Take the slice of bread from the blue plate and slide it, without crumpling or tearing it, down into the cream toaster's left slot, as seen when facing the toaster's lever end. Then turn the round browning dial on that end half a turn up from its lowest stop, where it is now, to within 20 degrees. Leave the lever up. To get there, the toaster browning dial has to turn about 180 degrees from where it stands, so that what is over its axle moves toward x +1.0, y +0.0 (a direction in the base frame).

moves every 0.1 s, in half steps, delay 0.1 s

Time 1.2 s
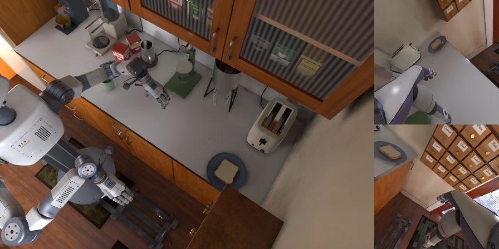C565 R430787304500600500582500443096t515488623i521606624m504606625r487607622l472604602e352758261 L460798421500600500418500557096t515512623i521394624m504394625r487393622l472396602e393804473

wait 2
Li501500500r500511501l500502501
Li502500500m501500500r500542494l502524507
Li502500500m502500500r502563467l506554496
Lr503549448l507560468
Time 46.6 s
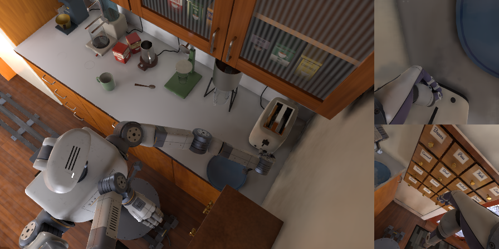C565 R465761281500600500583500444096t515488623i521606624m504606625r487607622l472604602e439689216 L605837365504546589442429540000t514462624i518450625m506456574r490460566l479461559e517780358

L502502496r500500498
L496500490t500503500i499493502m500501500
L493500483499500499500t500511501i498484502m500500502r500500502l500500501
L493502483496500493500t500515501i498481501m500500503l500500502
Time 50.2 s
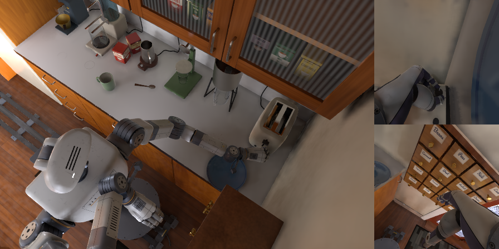C565 R465761281500600500583500444096t515488623i521606624m504606625r487607622l472604602e439689216 L609837364562560550422540548008t516471624i516439626m506456571r490460562l479460556e486802384

L501498499509498516500i502515495m500500497r500500497l500500498
L503498497517498528500t500484495i502517494m500500497r500500497l500500498
L504498499522500537500t501480494i503521493m500500497l500500498
L503498497526502541500t500477492i504523491m500500497r500499498l500499498
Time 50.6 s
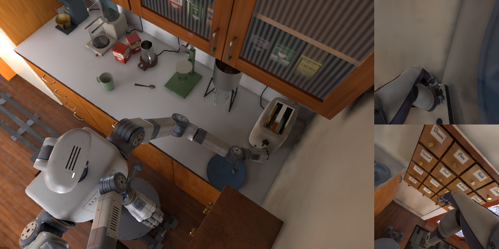C565 R465761281500600500583500444096t515488623i521606624m504606625r487607622l472604602e439689216 L609837363551564557416521551008t517471624i516440626m506456567r491460559l479460553e493795386

L503498497526500544500t501474490i505525489m500500497l500499498
L506498498527500546500t501471489i505528487m500500497r499499498
L506498498526500544500t501470487i506530485m500499498l500499499
L504498499526500541500r499499499
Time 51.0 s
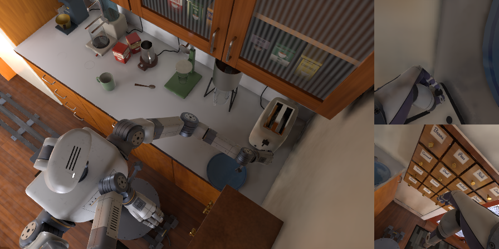C565 R465761281500600500583500444096t515488623i521606624m504606625r487607622l472604602e439689216 L609837363530565570416483552008t517470624i515440626m506456563r490459557l478459551e504788381

L504498499522500537500r500498499
L504496499517500528500t501470488
L501496499510500515500
hold
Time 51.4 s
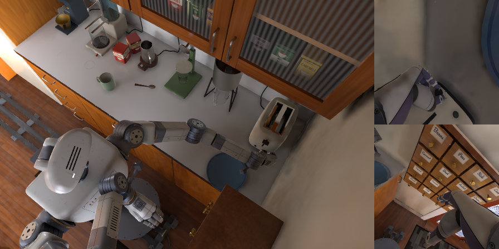C565 R465761281500600500583500444096t515488623i521606624m504606625r487607622l472604602e439689216 L610837363517560578422460548008t517470624i516440625m507455563r490457556l478458551e510785372

hold
Lt500479493i504520492
L499494499t500495499i501505499
L497494497t500502500i499499500
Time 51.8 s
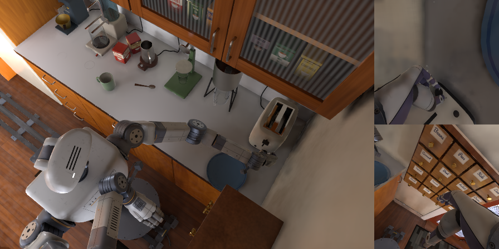C565 R465761281500600500583500444096t515488623i521606624m504606625r487607622l472604602e439689216 L610837363517560578422460548009t517470624i517438626m506455563r490457556l478458551e510785372

L497496497497498497500t500504500i498498499
L497498500488498484500t500507500i499494499m500500501r500501501l500500501
L494500502479500468500t499507500i500491499m500502504r500502504
L491502505473502454500t499503500i500493500m500503505r500501503l501502505
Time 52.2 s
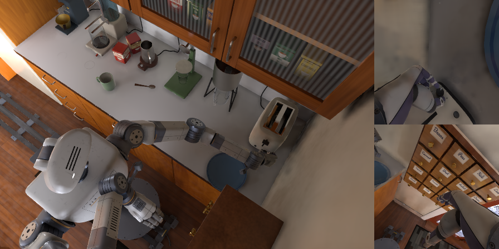C565 R465761281500600500583500444096t515488623i521606624m504606625r487607622l472604602e439689216 L609836363524563574418473550018t517477624i515432625m507456564r490458557l478458552e507787377

L491500505469500447500t499501500i500497500m500500506r500501506l500501503
L493500504467500444500t499499500m500500506r500501505l501503504
L494502502465502445500m500499506r500500504l501502503
L496504501469502450500r500500502
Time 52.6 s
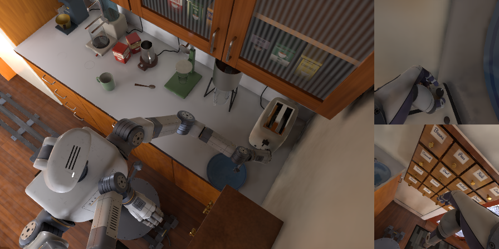C565 R465761281500600500583500444096t515488623i521606624m504606625r487607622l472604602e439689216 L609836363550565558416519551020t516477624i515429625m507457572r490459564l479462557e494794388

L496504504477500459500i500501500r500500502e450548488
L497506503486500475500l500499501
hold
L500502500r500500501l500499501
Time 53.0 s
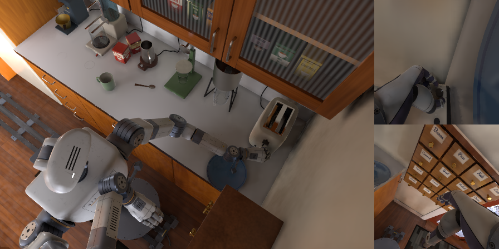C565 R465761281500600500583500444096t515488623i521606624m504606625r487607622l472604602e439689216 L609836363563560550422541548019t516477624i515429625m507456574r490459565l479461558e486800386

Ll500500501
Lt500496500i500504500
L501500501
Lt500496500i500504500
